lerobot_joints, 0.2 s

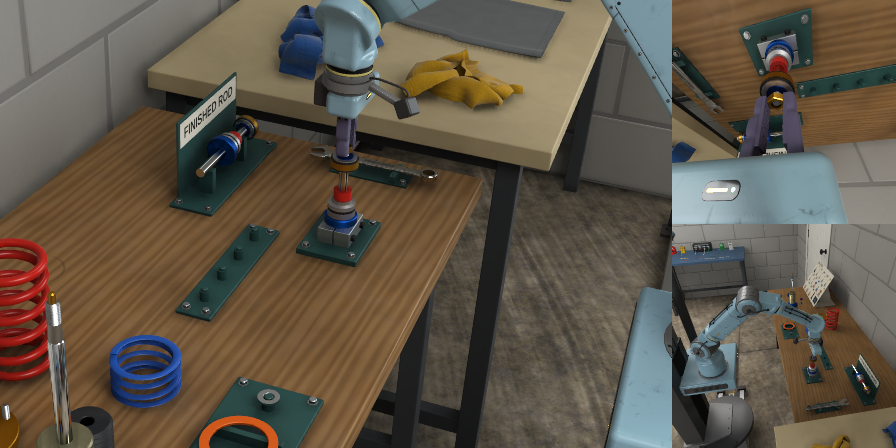R joints 27 40 26 90 -38 64 -12, 610 -105 159, 0 0 -100, 0 100 0, 16. Torso joints 449. Camera 197 1211 860, 26 -82 -51, -94 -33 6
{"j1.pos": 27.3, "j2.pos": 40.3, "j3.pos": 26.0, "j4.pos": 89.6, "j5.pos": -37.7, "j6.pos": 64.1, "j7.pos": -11.9, "grip.pos": 22, "t1.pos": 449.3}

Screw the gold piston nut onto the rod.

{"j1.pos": 22.9, "j2.pos": 39.9, "j3.pos": 19.0, "j4.pos": 88.0, "j5.pos": -32.2, "j6.pos": 63.9, "j7.pos": 11.3, "grip.pos": 0, "t1.pos": 449.3}
